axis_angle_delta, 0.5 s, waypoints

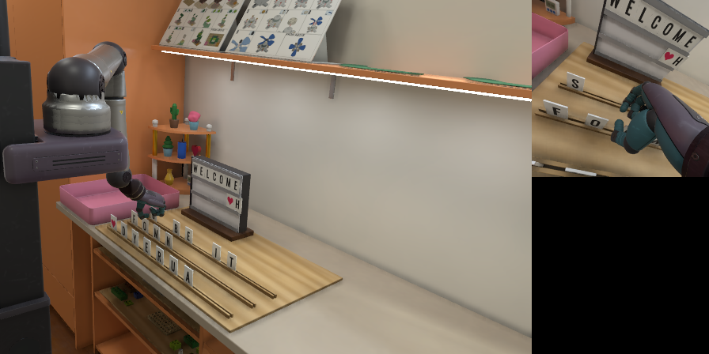R 406 309 83, 12 23 -97, 99 -10 10, 6, tips 17 32 107, 18 63 108, 6 44 74, -10 40 66, -21 40 59. Base. Camera -298 -1041 696, 64 71 -28, 75 -65 8

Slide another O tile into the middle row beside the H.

position: -0.1 1.9 -3.6; rotation: -0.72 0.15 0.67 0.8; gripper: 0.6; thumb: 0.0 0.0 0.0; index: 0.0 0.0 0.0; middle: 0.0 0.0 -0.1; little: 0.0 0.0 0.0
base: 0.0 0.0 0.0
